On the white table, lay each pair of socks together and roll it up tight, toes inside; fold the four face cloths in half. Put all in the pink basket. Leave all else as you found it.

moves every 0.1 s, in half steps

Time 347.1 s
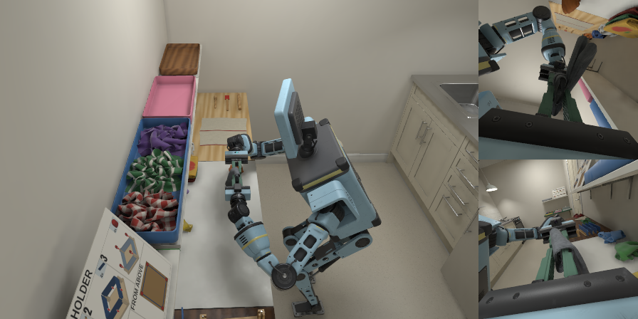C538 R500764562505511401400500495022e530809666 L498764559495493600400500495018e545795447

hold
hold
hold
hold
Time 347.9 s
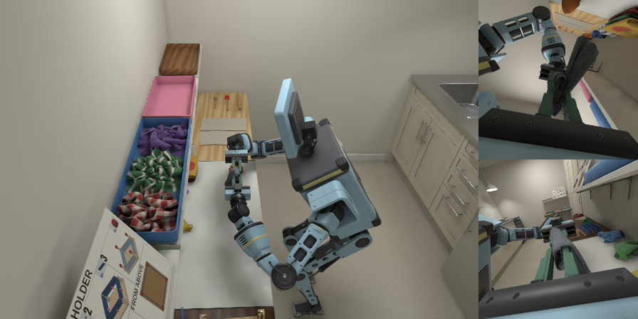C538 R500764564505511401400500495018e530809668 L498764559495493600400500495018e545795447

R499496527
R499498527e510496524
R499498527
R499496527
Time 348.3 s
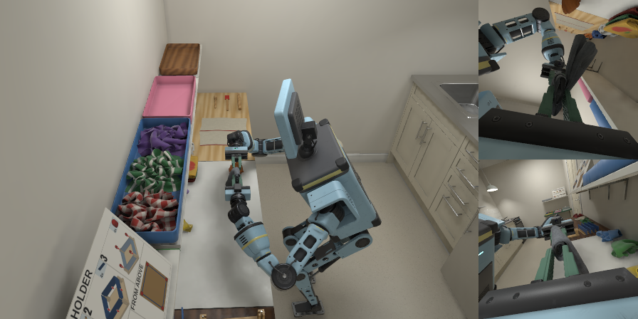C538 R499763570505511401400500495018e532808672 L498764559495493600400500495018e545795447

R499496527
R499498527
R498498524
R499498518
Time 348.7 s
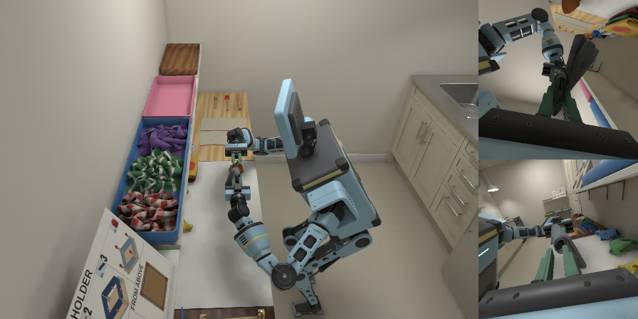C538 R499763576505511401400500495018e535808675 L498764559495493600400500495018e545795447

R499498511
R500500504
hold
hold
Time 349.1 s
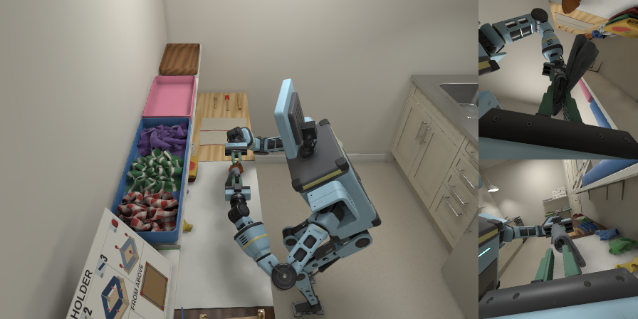C538 R499763577505511401400500495018e535808676 L498764559495493600400500495018e545795447

hold
hold
hold
hold
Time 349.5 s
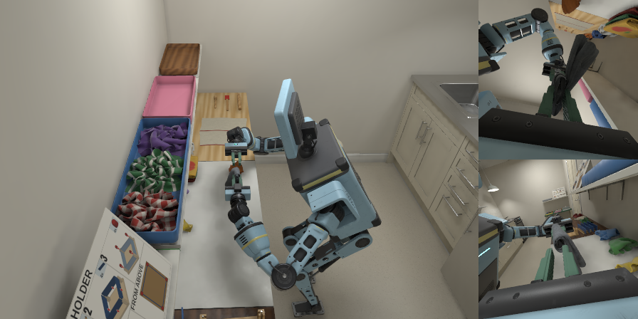C538 R499763577505511401400500495018e535808676 L498764559495493600400500495018e545795447

hold
hold
R500496504506500501505 L500500500501500507500
R499492511513500500514 L500500500500500516500
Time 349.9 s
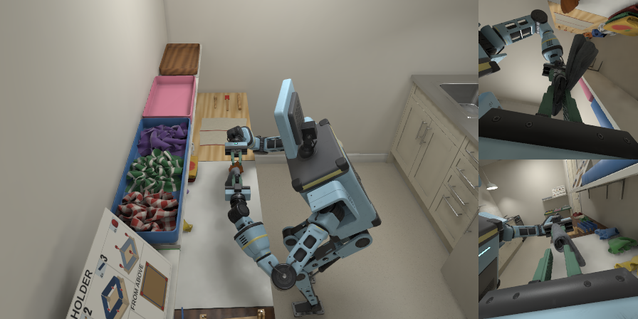C538 R499762577505514401400500495029e535807676 L498764559496493600400496495018e545796447

R496490516522500501500 L500500500498498524500
R497488519527500501508 L500500500498498529500
R498486521530500500500 L502500501499498531500
R498488521530500500509 L500500500499498531500e500506504
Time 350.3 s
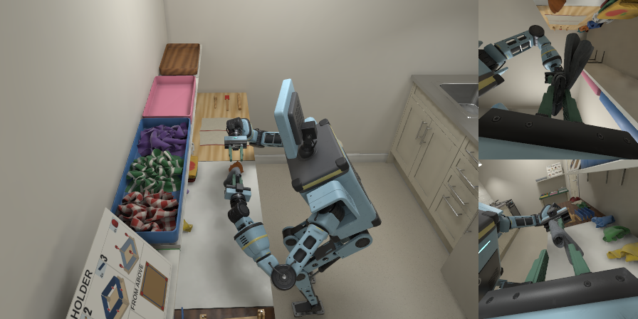C538 R498760581504531405400500495040e530796679 L499764559496493600403478494018e545798448

R497488519530500503500 L500500500499498531500
R497488514530500503506 L500500500498498533500
R498488508530500500500 L500500500498498533500
R498490504530498500505 L500498500501498532500
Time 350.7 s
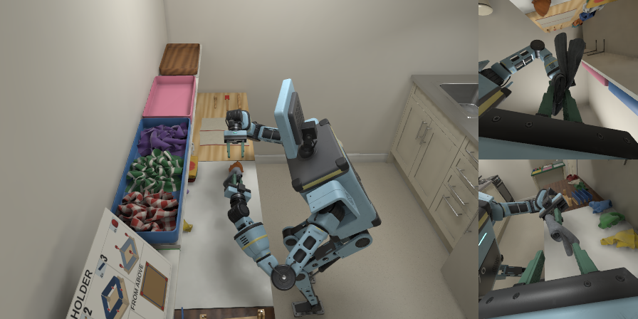C538 R497757584504554416400500495060e524784679 L499764559496494600413452493018e545800449

R496490498530500500500 L500500500499498531500
R497492494531500501506 L500500500499498531500
R497492489530500503500 L500500500499498531500
R497492489529500502505 L500500500499498531500
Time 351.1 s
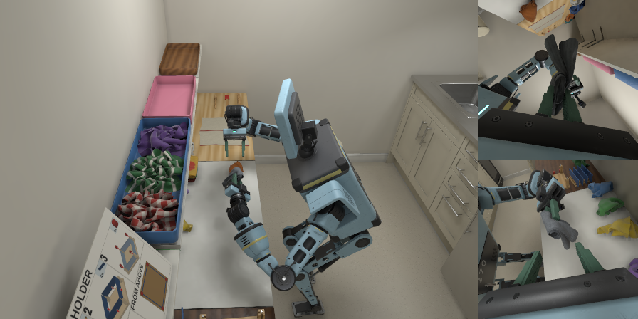C538 R497755583503571430400500495071e518772673 L498764559496493600426433492018e546803451

R498492492529500502500 L500500500499498531500
R498492492530500500506 L500500500499498531500
R498490490530500500500e482444465 L500498500499498531500
R498490487529498502504e488436471 L500500500499498531500
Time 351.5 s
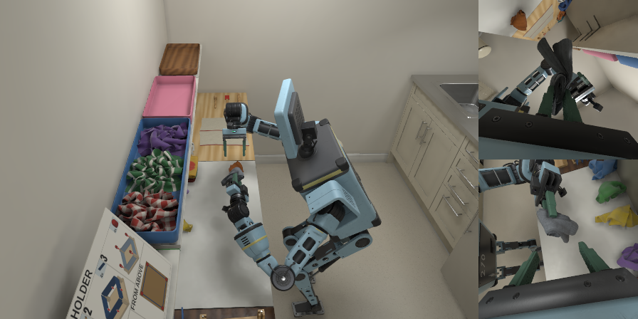C538 R496753581503585448400500495081e513761665 L498764559496493600445417492017e546805453

R499494486529500502500e494432474 L500500500499496531500
R499496481531500501503e496430466 L502500501499496531500
R500498475531500501500e496428457 L502498501498498533500
R501500469529500502500e497434451 L500500500498498533500
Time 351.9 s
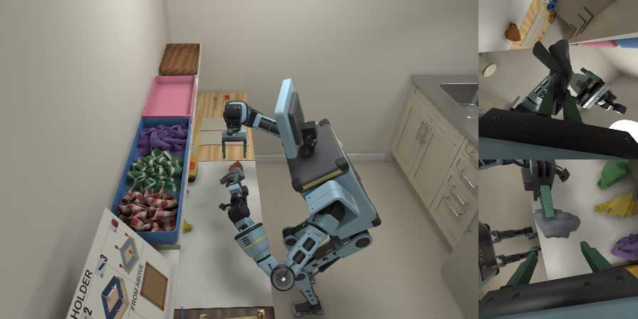C538 R496753576502595468400500495084e512746658 L499764559495494600467406492017e546807455

R502502467529500502500e501436448 L498500499499498531500
R502502467529500502505e503438443 L500500500499498531500
R503502465529498502500e506440438 L500498500499498531500
R503502465529498502500e509446437 L500500500499498531500
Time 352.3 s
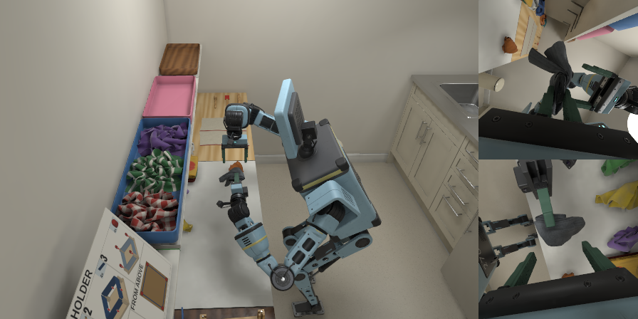C538 R496753569500600490400500495089e513732645 L499764559495494600490401493017e546809457

R501502473522500501500e509458446 L500502500500498525500
R501500482515500501500e510470464 L500500500500500516500
R499500493 L502498501500500509500
R501500498502500501500
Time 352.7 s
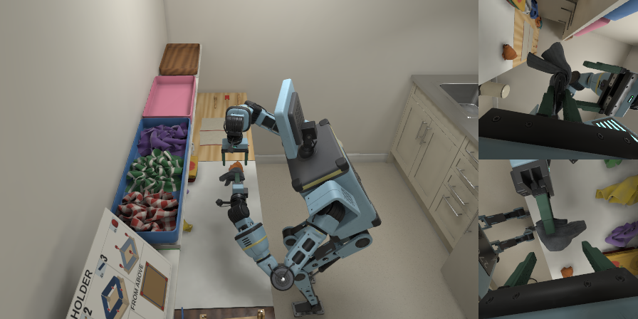C538 R497753566500600500400500495089e515726637 L499764559496493600501400493017e546811458

R500500500 L499500502
hold
hold
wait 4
R500508500
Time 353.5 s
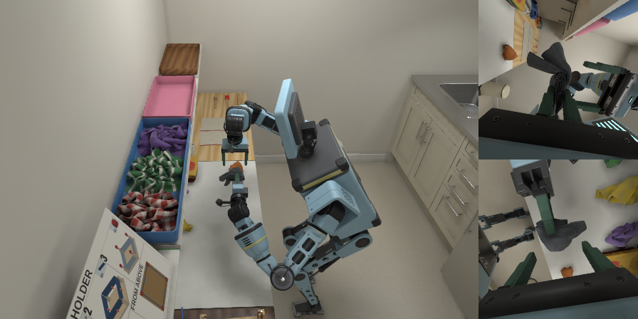C538 R497753566499600500400499495089e515726637 L499764559495493600501400493017e546811458

R499516497501500498497
R497524496
R498528495
R499530497
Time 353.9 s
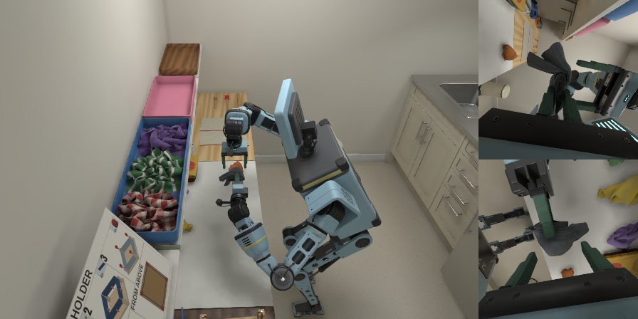C538 R496758565500600500400500495086e513728637 L498764559495493600501400493017e546811458

R501530498
R500530500
R500530500500500500497
R501532498500502500496e496512507
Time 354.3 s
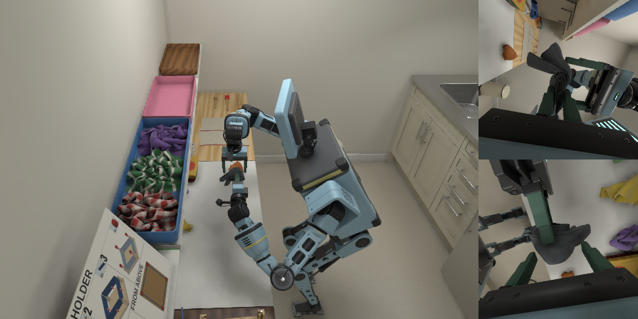C538 R496765565500600500400500495085e512732638 L498764559495493600501400493017e546811458

R503530499e498508508
R502522501
R500516500
hold
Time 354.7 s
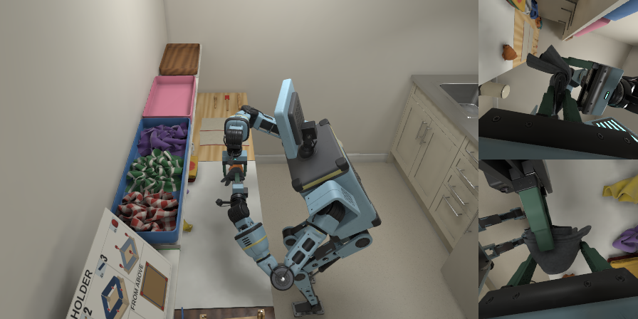C538 R497770565500600500400500496082e511734639 L499764559495493600501400493017e546811458

R500502500
hold
hold
hold
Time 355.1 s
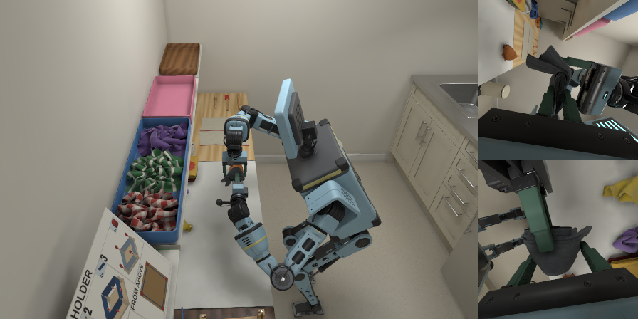C538 R497770565500600500400500496082e511734639 L499764559495493600501400493017e546811458

hold
R500500500500500500497
hold
R500500500500500500497
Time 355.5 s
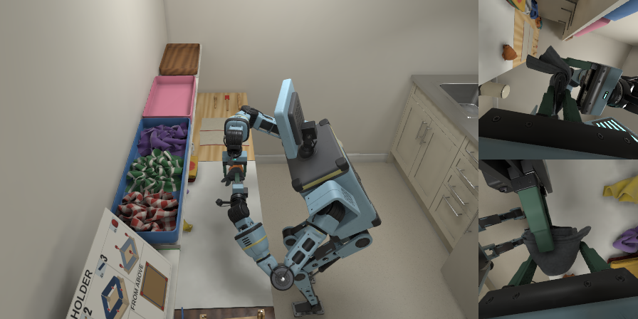C538 R497770565500600500400500496079e511734639 L499764559495493600501400493017e546811458

hold
R500500500500500500497
hold
R500500500500500500497
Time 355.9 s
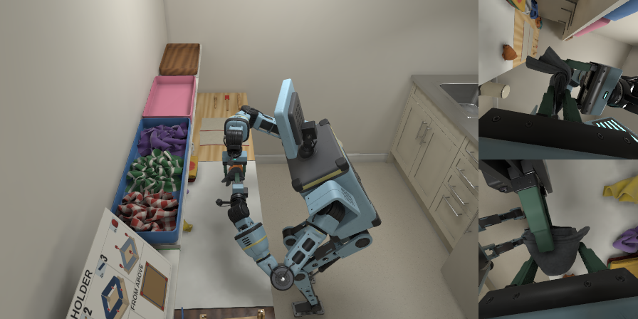C538 R497770565500600500400500496073e511734639 L499764559495493600501400493017e546811458

hold
hold
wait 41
R500500500500500500497
R500500500500500500508
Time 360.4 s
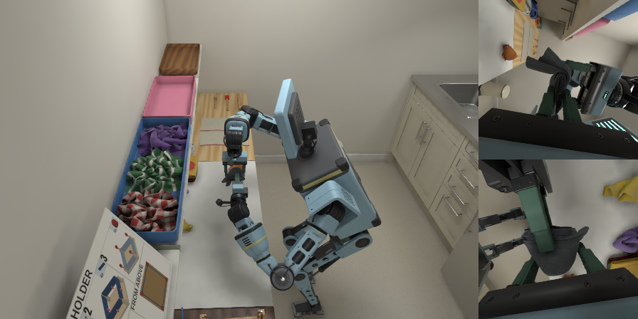C538 R497770565500600500400500496067e511734639 L499764559495493600501400493017e546811458

R500500500500500500497
hold
R500500500500500500497
hold
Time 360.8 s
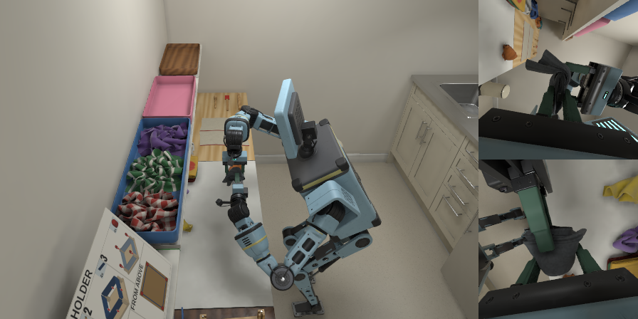C538 R497770565500600500400500496061e511734639 L498764559495493600501400493017e546811458

R500500500500500500497
hold
R500500500500500500497
hold
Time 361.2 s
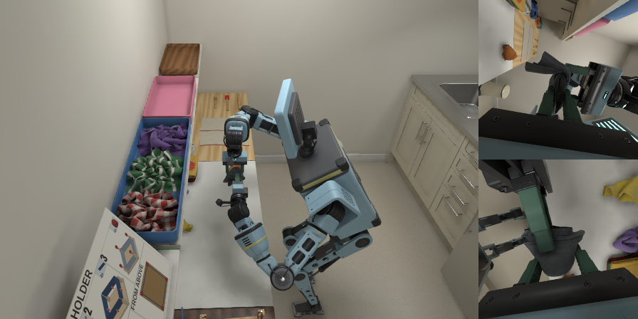C538 R497770565500600500400500496055e511734639 L498764559495493600501400493017e546811458

R500500500500500500497
hold
R500500500500500500497
hold
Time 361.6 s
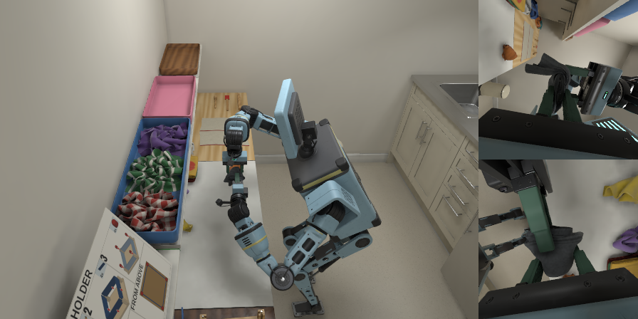C538 R497770565500600500400500496050e511734639 L498764559495493600501400493017e546811458

R500500500500500500497
hold
R500500500500500500497
hold
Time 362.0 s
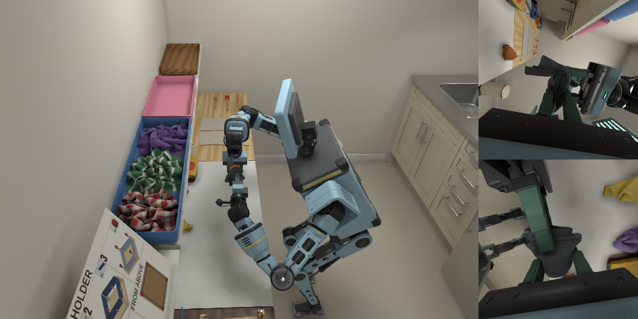C538 R497770565500600500400500496044e511734639 L498764559495493600501400493018e546811458

hold
hold
hold
hold
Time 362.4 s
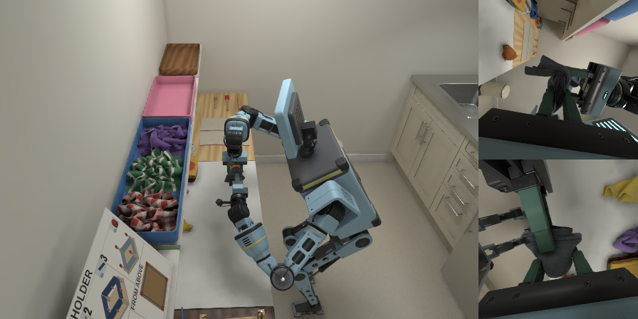C538 R497770565500600500400500496044e511734639 L498764559495493600501400493018e546811458

hold
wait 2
R500500500500500500497
R500500500500500500508
R500500500500500500497
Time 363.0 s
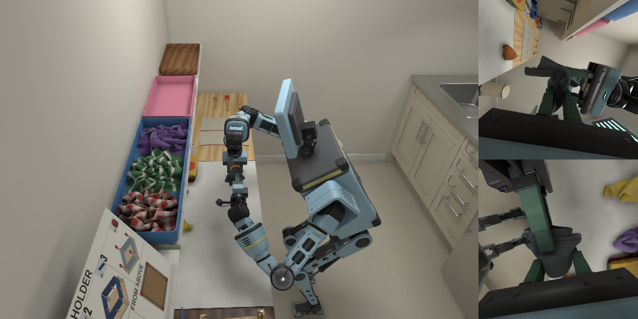C538 R497770565500600500400500496043e511734639 L498764559495493600501400493018e546811458

hold
R498500499500500500497
hold
R500500500500500500497
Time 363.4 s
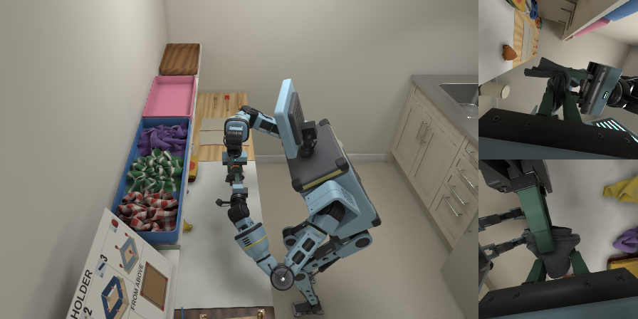C538 R497770565500600500400500496036e511734639 L498764559495493600501400493018e546811458

hold
R500498500500500500497
hold
R500500500500500500497
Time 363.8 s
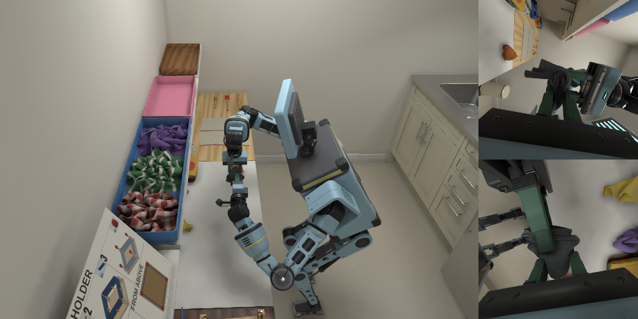C538 R497770565500600500400500495032e511734639 L498764559495493600501400493018e546811458

hold
R500500500500500500497
hold
hold
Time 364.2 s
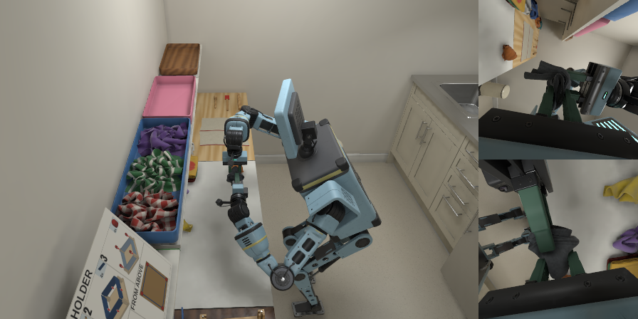C538 R497770565500600500400500495030e511734639 L498764559495493600501400493018e546811458

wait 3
L500500500500500500507
hold
R498500499498500499497
R498500499498500499496
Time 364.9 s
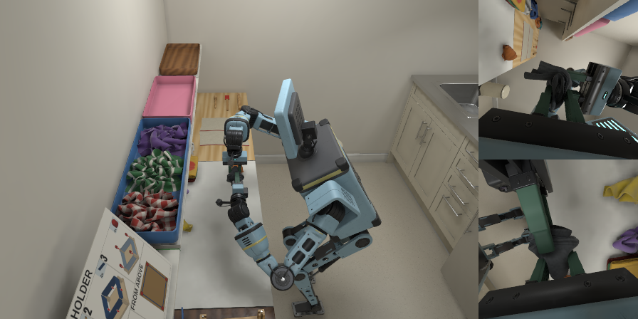C538 R497770565500600500400500495029e511734639 L498764559495493600501400493025e546811458

R499500502500500500509
hold
R500498500
hold
R500500500
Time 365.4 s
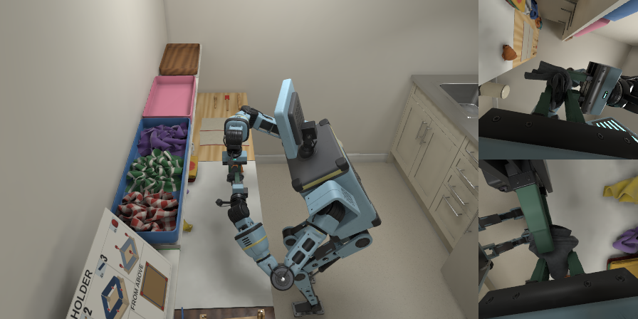C538 R497770565500600500400500495028e511734639 L498764559495493600501400493025e546811458

hold
R500500500500500500497
R500500500500500500496
hold
L500500500500500500497
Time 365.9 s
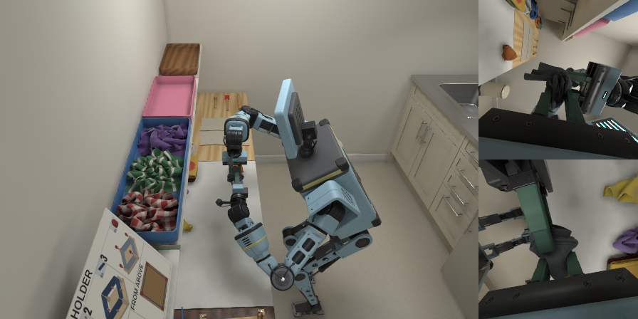C538 R497770565500600500400500495026e511734639 L498764559495493600501400493025e546811458

L500500500500500500496
hold
L500500500500500500503
hold
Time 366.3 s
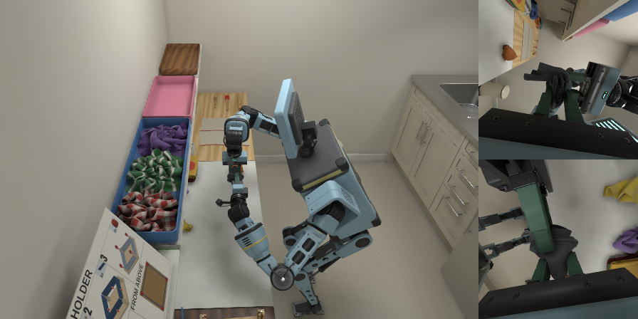C538 R497770565500600500400500495026e511734639 L498764559495493600501400493025e546811458

hold
R500500500500500500497 L500500500500500500497
R500500500500500500496
R500500500500500500508
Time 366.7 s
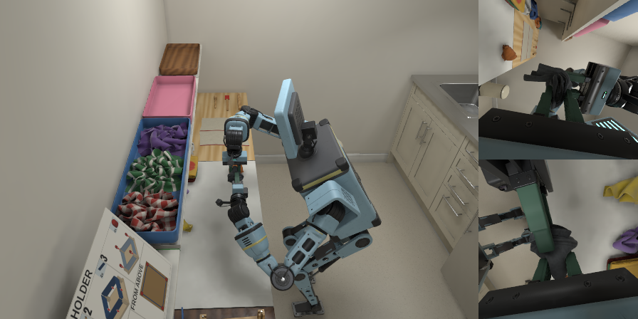C538 R497770565500600500400500495025e511734639 L498764559495493600501400493023e546811458

R500500500500500500508
R500500500500500500508
R500500500500500500508
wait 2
L502500501500500500512
hold
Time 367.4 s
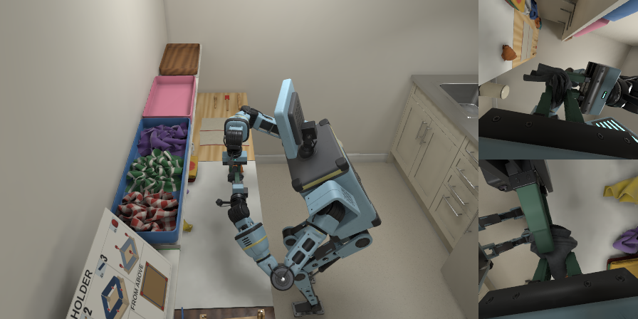C538 R497771565500600500400500495023e511734639 L498764559495493600501400493030e546811458

L500502500
hold
hold
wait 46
L501500494
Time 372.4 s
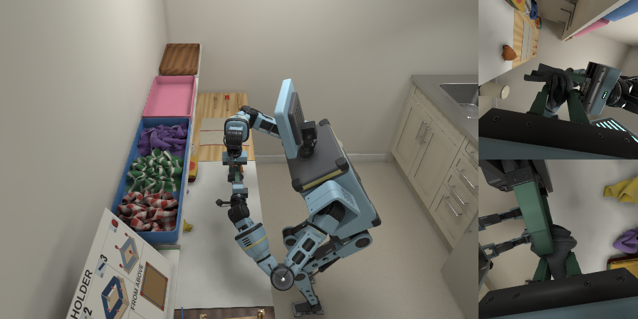C538 R497770565500600500400500495023e511734639 L498764559495493600501400493035e546811458

L500500487
L501502478
L502502471
L501502469
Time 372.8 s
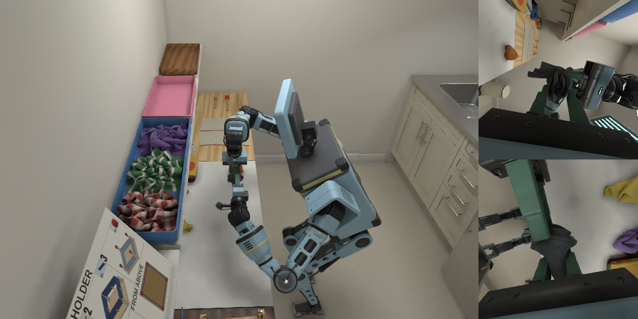C538 R497770565500600500400500495023e511734639 L499765555495493600501400493035e549811456

L501502469
L501504469
L502502471
L502502476
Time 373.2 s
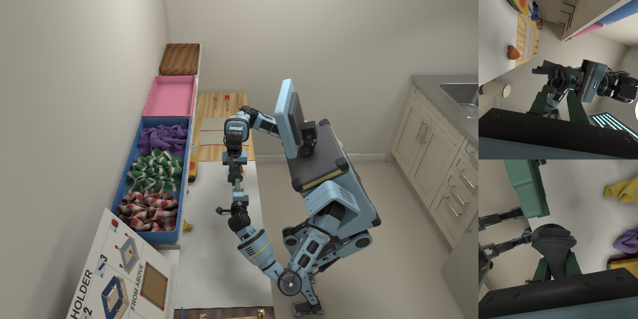C538 R497770565500600500400500495023e511734639 L499765547495493600501400493035e552811453

L501502482
L498500490
hold
hold
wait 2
